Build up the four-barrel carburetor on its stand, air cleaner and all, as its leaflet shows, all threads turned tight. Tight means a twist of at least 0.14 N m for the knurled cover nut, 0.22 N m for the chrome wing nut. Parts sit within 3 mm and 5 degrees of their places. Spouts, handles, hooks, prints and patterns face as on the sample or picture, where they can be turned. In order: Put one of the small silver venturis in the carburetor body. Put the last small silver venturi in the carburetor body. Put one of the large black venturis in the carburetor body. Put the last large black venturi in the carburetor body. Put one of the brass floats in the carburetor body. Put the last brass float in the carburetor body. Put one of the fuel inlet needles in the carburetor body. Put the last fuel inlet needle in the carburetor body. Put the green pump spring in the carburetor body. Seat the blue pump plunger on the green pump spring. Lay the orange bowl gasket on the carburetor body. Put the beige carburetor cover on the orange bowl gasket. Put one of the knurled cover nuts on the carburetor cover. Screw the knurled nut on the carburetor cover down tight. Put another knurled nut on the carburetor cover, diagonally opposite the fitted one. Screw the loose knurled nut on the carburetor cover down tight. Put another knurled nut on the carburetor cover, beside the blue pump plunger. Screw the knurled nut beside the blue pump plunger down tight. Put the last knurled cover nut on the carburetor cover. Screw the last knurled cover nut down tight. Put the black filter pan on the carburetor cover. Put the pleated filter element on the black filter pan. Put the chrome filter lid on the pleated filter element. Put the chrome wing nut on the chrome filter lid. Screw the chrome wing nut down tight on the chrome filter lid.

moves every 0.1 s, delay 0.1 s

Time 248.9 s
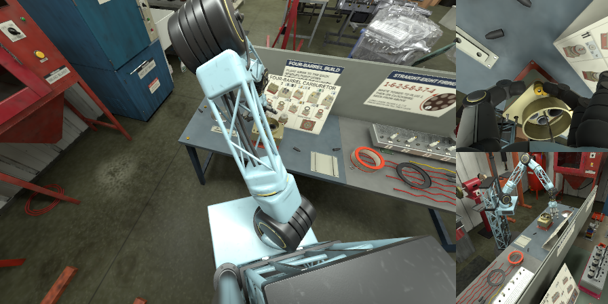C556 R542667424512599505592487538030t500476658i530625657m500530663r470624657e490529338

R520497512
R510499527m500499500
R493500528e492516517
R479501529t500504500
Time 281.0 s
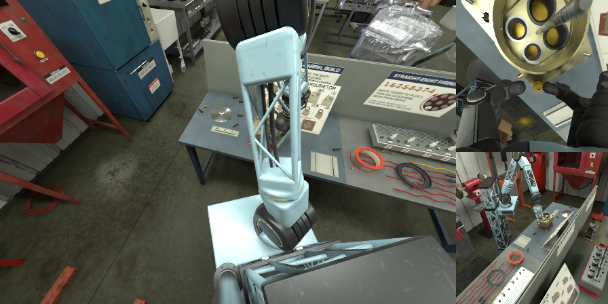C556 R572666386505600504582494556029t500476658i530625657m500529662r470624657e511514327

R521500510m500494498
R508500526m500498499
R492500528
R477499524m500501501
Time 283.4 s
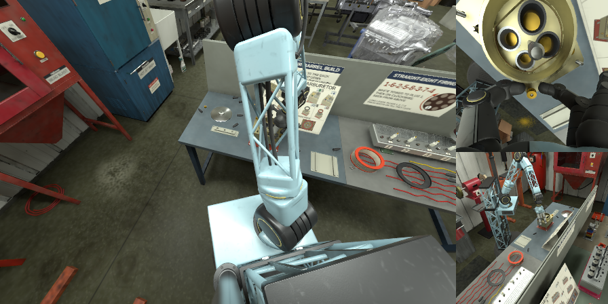C556 R571667393505600503583494556022t500476658i530625657m500522660r470624657e511516331

R508499474
R521500478
R526501491m500490496e512500508
R521500510m500492497e506507517
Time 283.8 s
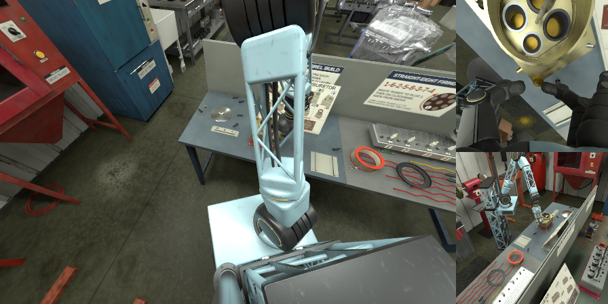C556 R576667385504600504582494556024t500476658i530625657m500523661r470624657e515514328

R507501526m500498499e496511521
R493500528e489511516
R479499524t500503499m500501501
R475500512t500508497
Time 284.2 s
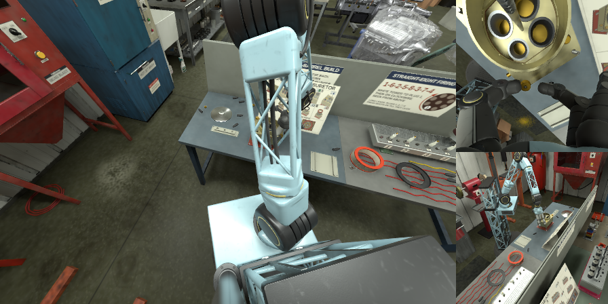C556 R576667393504600504582495557028t500469661i530625657m500521659r470624657e514517334

R480500490t500506497
R492499474t500502499
R509500471
R522501477
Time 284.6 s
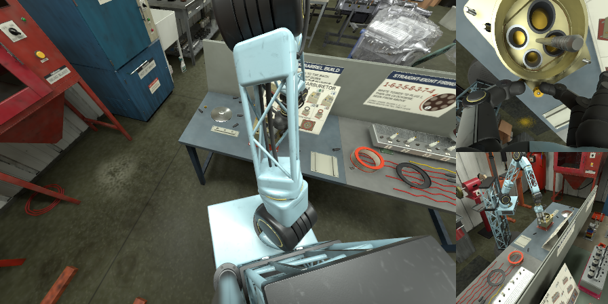C556 R570667390505600504582494556027t500476658i530625657m500527662r470624657e510515329

R527501489m500492497
R521500509m500493497
R507501526m500498499e495512521
R492500529e487513517
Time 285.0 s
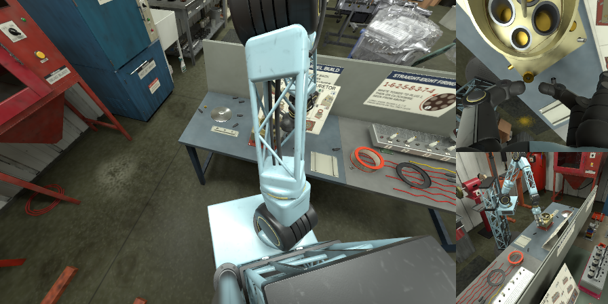C556 R578667388504600503583495556023t500476658i530625657m500521660r470624657e516514330

R477500527m500501500e483508506
R473503515t500507498e483504497
R480501490e491496486
R492499474e501489480
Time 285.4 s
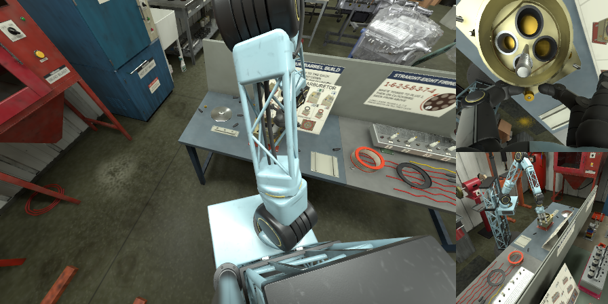C556 R570667394505600503582495556023t500475658i530625657m500522660r470624657e510517332

R509500472t500501500e511489485
R522501477t500499500m500498500e516493495
R527501489t500499500m500492498e515500508
R521501509m500493498e508506517
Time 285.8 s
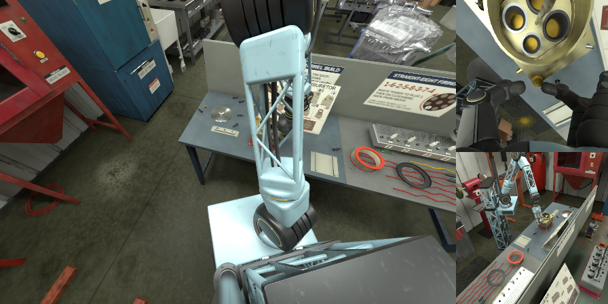C556 R574667385504600504582494556025t500476658i530625657m500525661r470624657e513514327

R507501526m500498499e498511520
R492500529e489511515
R479499524t500503500m500501501e484507505
R475500514t500508498e483503497
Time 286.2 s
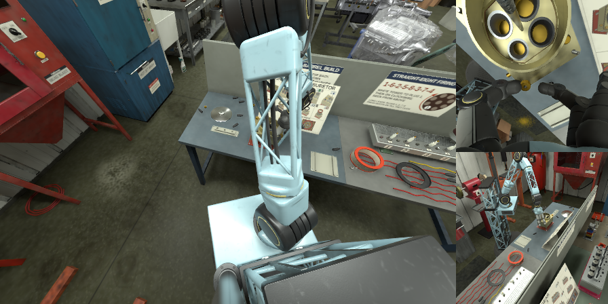C556 R575667394504600504582494556027t500471659i530625657m500521660r470624657e512517333

R478500496t500506498e489497489
R485499488t500502499
R494500491
R502500495
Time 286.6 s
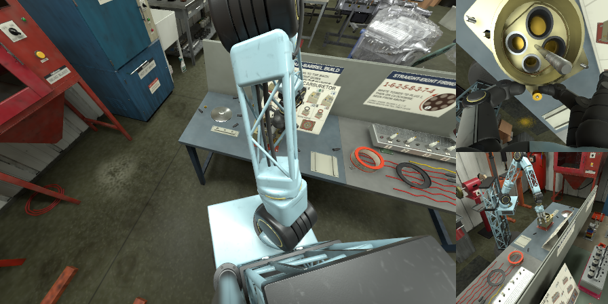C556 R568667392505600504583494556023t500476658i530625657m500522660r470624657e509516330

R510500489
R514500484
R511500486
Rm500495498
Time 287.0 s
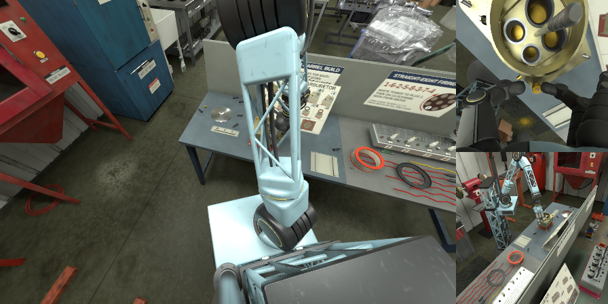C556 R572667388505600504582494556027t500476658i530625657m500527662r470624657e511515328

hold
Rm500493497
R500501497m500492497
R504501491m500491497
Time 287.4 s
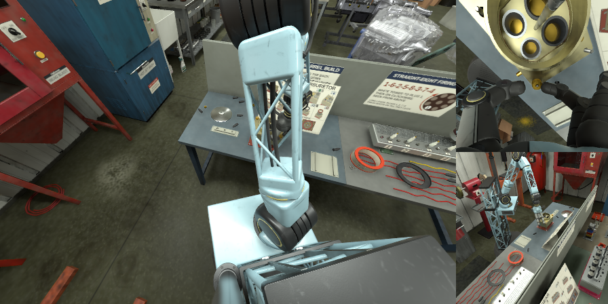C556 R572667387504600504583494556027t500476657i530625657m500527661r470624657e512514328

R509500489m500491496
R516500497m500491496
R518500512m500495498
R507501526m500502501
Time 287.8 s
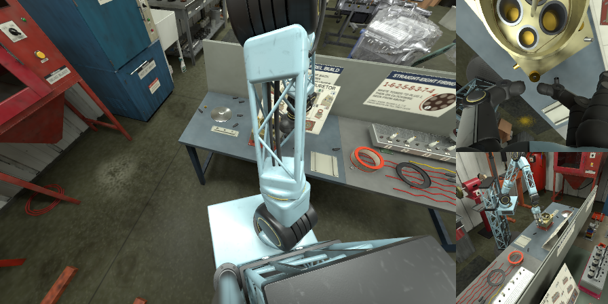C556 R577667386504600504583494556019t500476657i530625657m500518658r470624657e515514328

R492500529m500504502e488512516
R477500526m500504502e482508506
R472502517t500507498
R478501498t500506499
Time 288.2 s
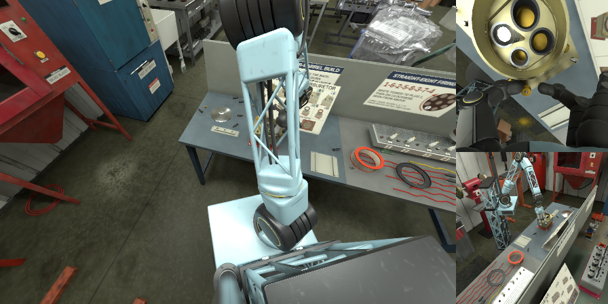C556 R572667394504600503582495556024t500474658i530625657m500521660r470624657e510517332

R485499488t500502500
R494500491
R502500494
R511500489
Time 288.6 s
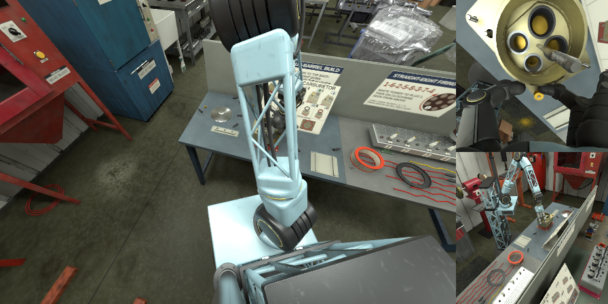C556 R568667391505600504583494556022t500476658i530625657m500521660r470624657e509516329

R514500484
R511500486
hold
R507501489m500498500
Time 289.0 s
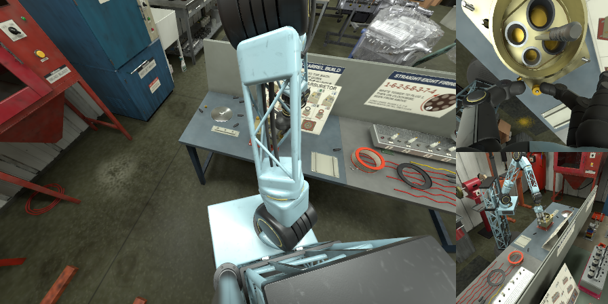C556 R571666389505600504582494557025t500476658i530625657m500525661r470624657e512514328

hold
Rm500497500
R498502501
R491501516
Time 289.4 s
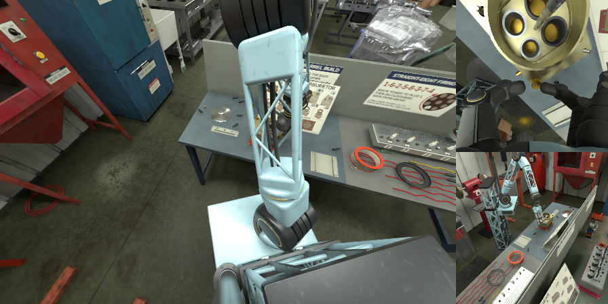C556 R572667388505600504582494557025t500476658i530625657m500525661r470624657e512514328

R490501519
R492501511
hold
hold
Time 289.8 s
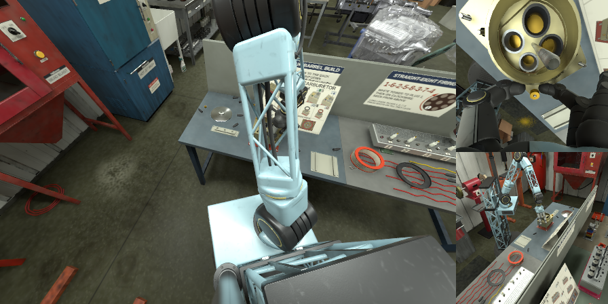C556 R570667393505600503583494556023t500476658i530625657m500522660r470624657e510516330

R501500500
hold
R501498499
R500492499
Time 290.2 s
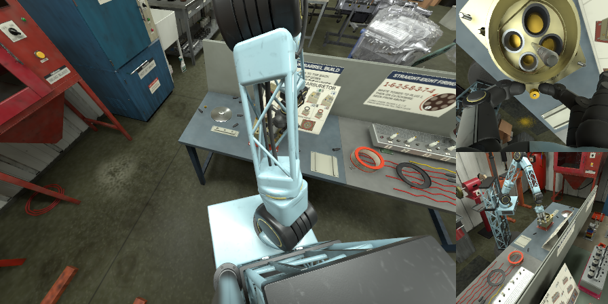C556 R570667393504600504583494556022t500476658i530625657m500522660r470624657e510516330

R500483500500499500500e498494487
R500471501500496500500e500490478
R500461501500492500500t500497500m500502500e505485469
R497451502500489500500m500503500e511481461
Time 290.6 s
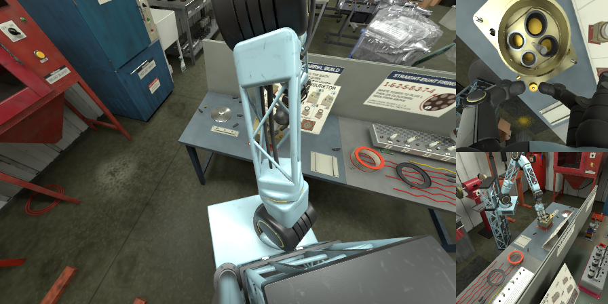C556 R570658393504600504580494559022t500476658i530625657m500522660r470624657e510513325

R493447506500487500500e513482460
R483451514499485500500
R473461522499485500500
R464477530499485500500
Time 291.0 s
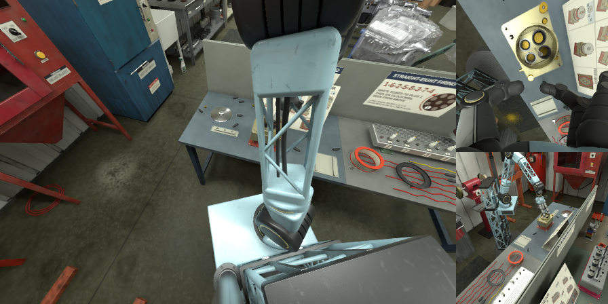C556 R564636398503600505566494575028t500473658i530625657m500525660r470624657e515506308

R458493534499485500500
R456507536500485500500
R456515535500486500500
R457518534500486501500e477517527
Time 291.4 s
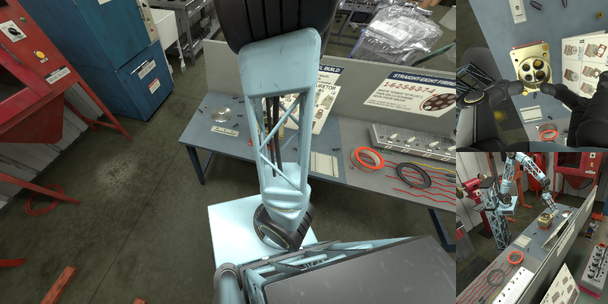C556 R547637412503600505549494587028t500473658i530625657m500525660r470624657e508510315

R457519534500485501500e477518527
R457519535501485501500
R458519534501486501500
R458519534501486501500
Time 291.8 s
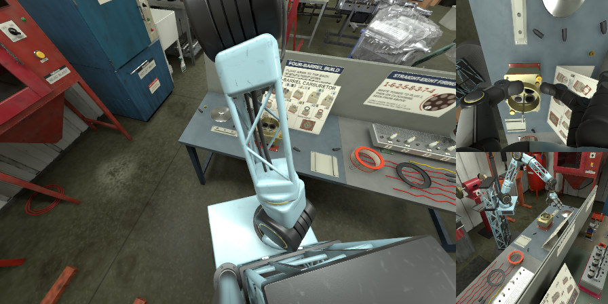C556 R531643424502600504532495594028t500473658i530625657m500525660r470624657e501516324

R457519535501485501500
R457519535501485501500
R458519534501486501500e482524525
R458519534501486500500
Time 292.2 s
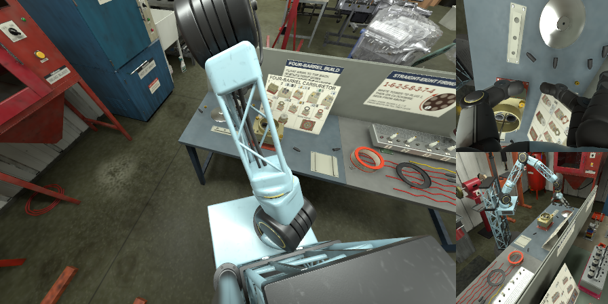C556 R514651438501600505512495599028t500473658i530625657m500525660r470624657e494524334

R457519534501486500500
R458519535501485501500
R458519535501485501500
R458519535501486501500
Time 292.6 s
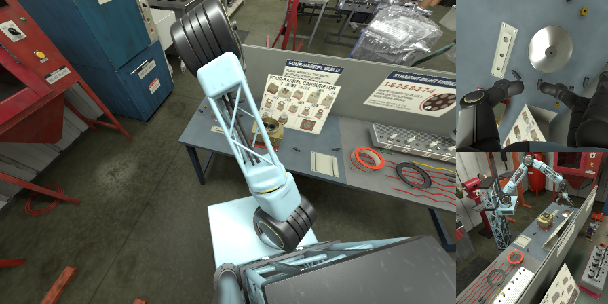C556 R497658452500600505492495600028t500473658i530625657m500525660r470624657e488535345

R457519534501486501500
R458519535501486501500e489534526
R458519535501485501500e489537526
R457519535501485501500
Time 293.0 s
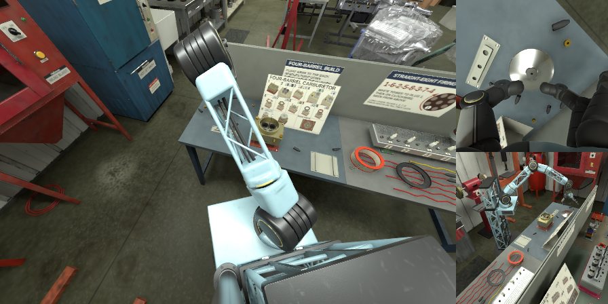C556 R480666466499600504472496596028t500473658i530625657m500525660r470624657e483548356

R459520534501485501500
R462520533501486501500
R465521529501487501500
R472520523501490501500
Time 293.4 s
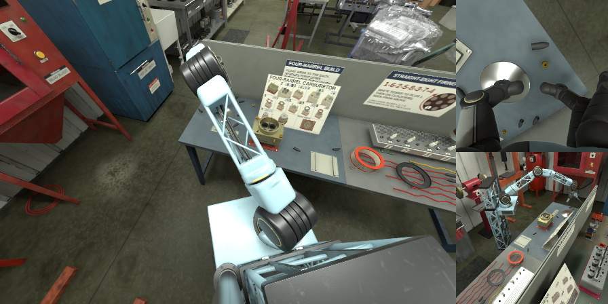C556 R463674480498600504453496588028t500473658i530625657m500525660r470624657e480565367

R481517516501494501500
R490513510
R496509504
R500505501
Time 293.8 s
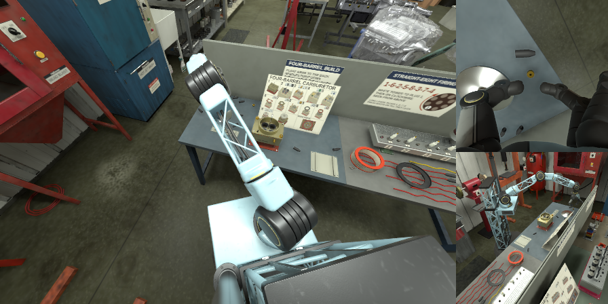C556 R456681485497600504446495584028t500473658i530625657m500525660r470624657e480578374

hold
hold
hold
R500504500500502500500
R501511501500504500500
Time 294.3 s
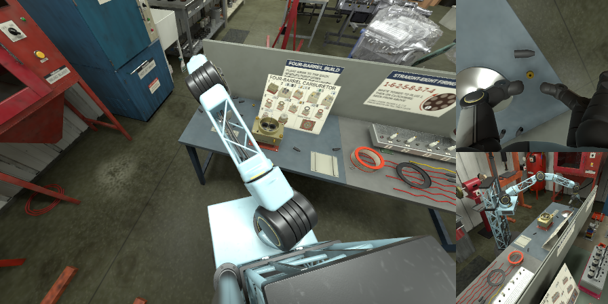C556 R456681486497600504446495584028t500473658i530625657m500525660r470624657e480578374

R501521501500506500500
R502526501500507500500
R501527500500508500500e493515502
R501523500500508500500
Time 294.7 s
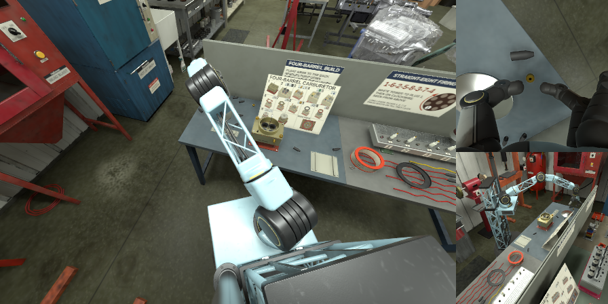C556 R456688486497600504453495588028t500473658i530625657m500525660r470624657e479582375

R500516500500506500500
R501510500500504500500
hold
R500500500501501500500
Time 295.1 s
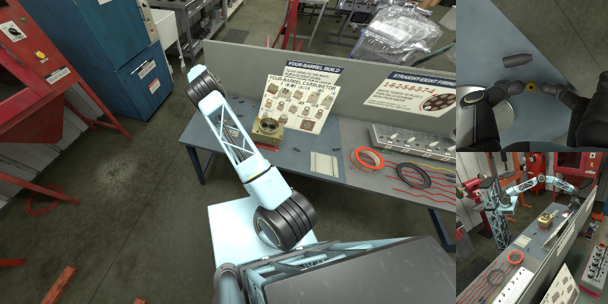C556 R456696486498600504461495592028t500473658i530625657m500525660r470624657e478587376

R500500500t500503500m500498500
Rt500506500m500494500
Rt500506500
Rm500494500
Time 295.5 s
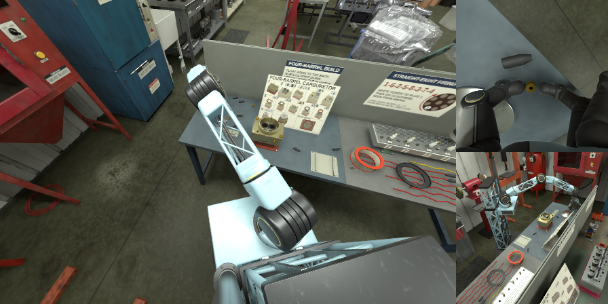C556 R456696486498600505462495592025t500475658i530625657m500523660r470624657e477587376

Rt500503500m500494500
Rm500494500
Rt500499499i500499501m500498498
Rt500501498i500495504m500496497r500496503
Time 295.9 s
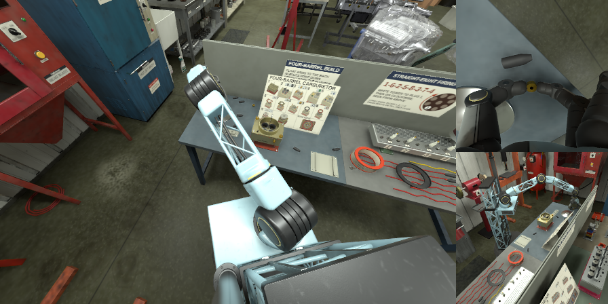C556 R456696486498600505462494592015t500479658i530625657m500517661r470624657e477587376

Rt500502498i500493506m500494496r500493506
Rt500503498i500493506m500495497r500493506
Rt500504498i500492506m500494497r500492506
Ri500492506m500494498r500492506
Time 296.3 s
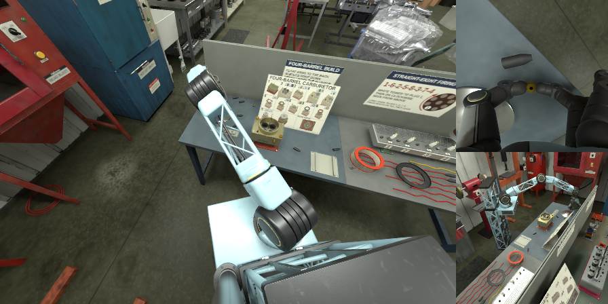C556 R456696486498600505462494592014t500479657i530617663m500516659r470617663e477587376

Ri500492506r500492506
Rt500504499i500492505r500492505
Ri500492505r500492505
Ri500492505m500494497r500492505
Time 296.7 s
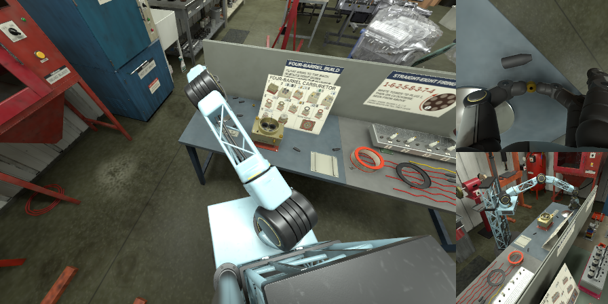C556 R456696486498600505462494592014t500479657i530608669m500516660r470610669e477587376

R501500499i500492505r500492505
hold
hold
R500501499
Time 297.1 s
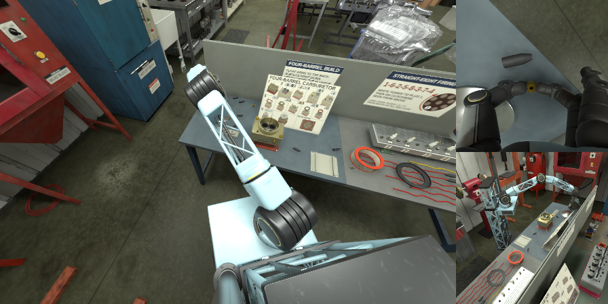C556 R457696486498600506461494592014t500479657i530599675m500516660r470606671e477586375

hold
R500498499
R500491499
R503482496
R509473491499501500500
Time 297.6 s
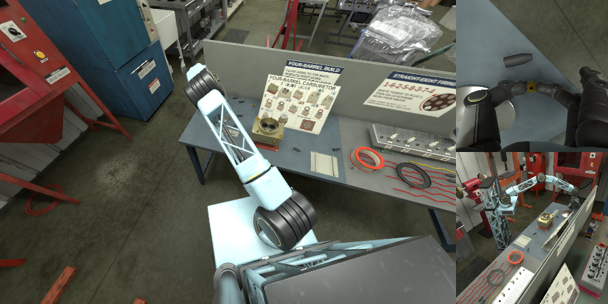C556 R457694485498600506462494592014t500479657i530599675m500516660r470602673e477585375

R517468483r500498501
R526468473499501500500
R532473466e504451473
R536478463500501499500
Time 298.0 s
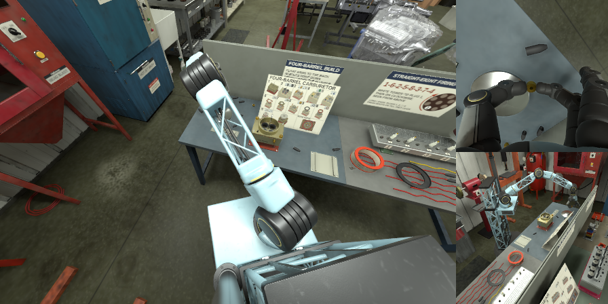C556 R465682477497600505463494593014t500479657i530599675m500516660r470600674e479571369

R536482462500502499500
R537483462r500498501
R538484462
R538484462499501499500e513465475
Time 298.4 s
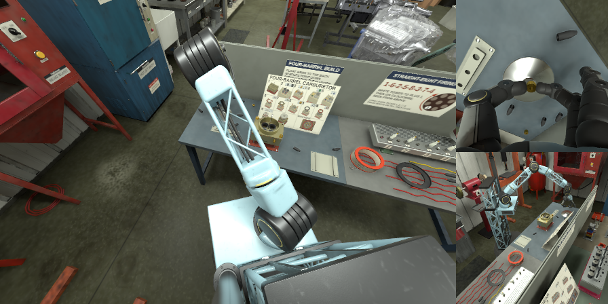C556 R479674462498600506464494593014t500479657i530599675m500516660r470599675e482551358

R537484461e513467475
R537484461499501499500e515468475
R538485462e517469476
R539485462499501500500e519471476
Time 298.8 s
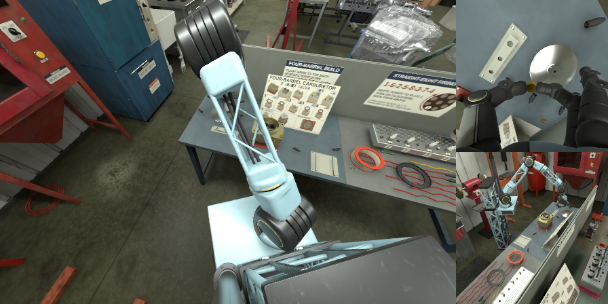C556 R494668446498600506466494594014t500479657i530599675m500516660r470599675e488536347

R538485462499501500500
R537484461
R537484462499502499500
R538484462
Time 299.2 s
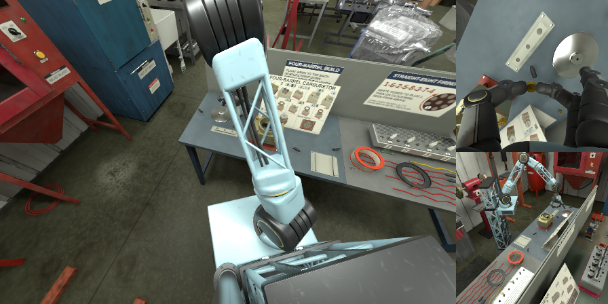C556 R510662430498600506467494594014t500479657i530599675m500516660r470599675e497524337

R538485462
R538486462499501499500e522479472
R537489463e521482473
R535492464499501499500e521484476
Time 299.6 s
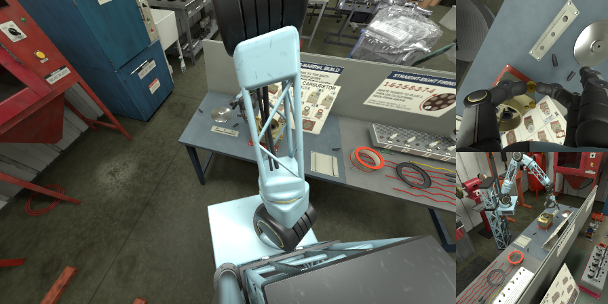C556 R525656414498600506469494595014t500479657i530599675m500516660r470599675e507514325

R531499469e518488482
R524507476499501500500e511494492
R514512486
R507511494
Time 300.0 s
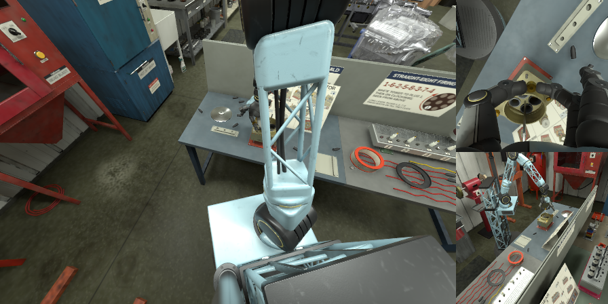C556 R536657403498600505470494595014t500479657i530599675m500516660r470598675e515509317

R502507499500501499500
R500504500
hold
hold
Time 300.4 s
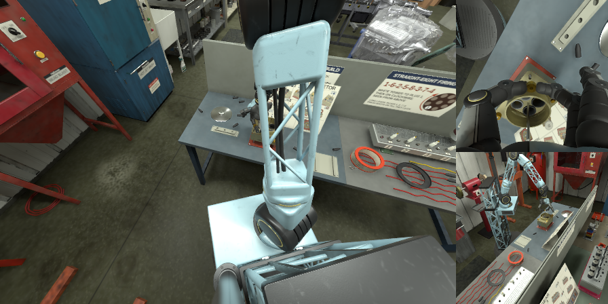C556 R537660402499600505471495595014t500479657i530599675m500516660r470598675e515510319

hold
R500500499
hold
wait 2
R500501499
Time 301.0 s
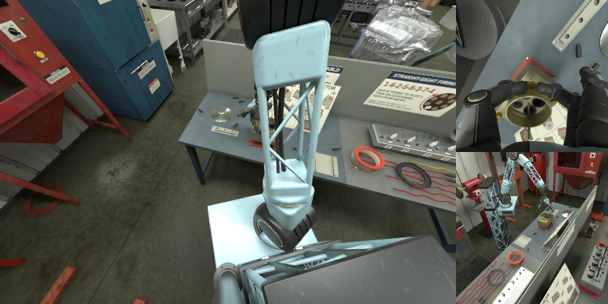C556 R537660402499600505470495595014t500479657i530599675m500516660r470598675e515510319

R499503499500500501500
R499505499
R499506500
R499506499
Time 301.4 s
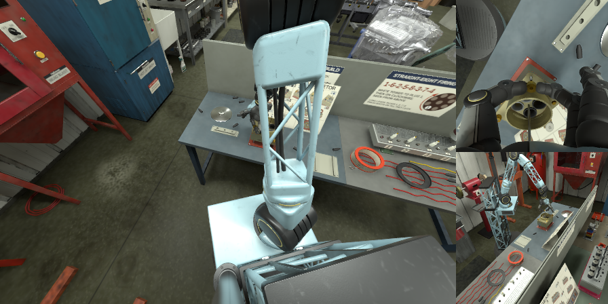C556 R537661401498600505471494595014t500479657i530599675m500516660r470598675e515510319

R500505500
R500505500
R500505500500500501500
R500505500
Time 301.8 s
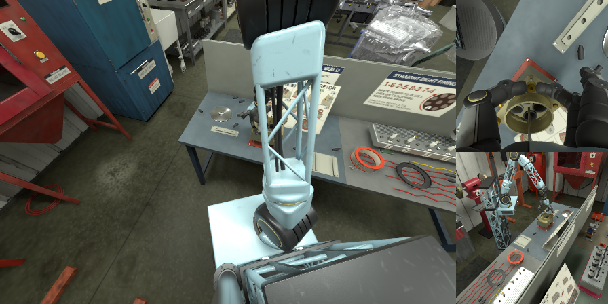C556 R537664401498600505470495595014t500479657i530599675m500516660r470598675e515511321

R500505500
R500506500
R500506500
R501506500
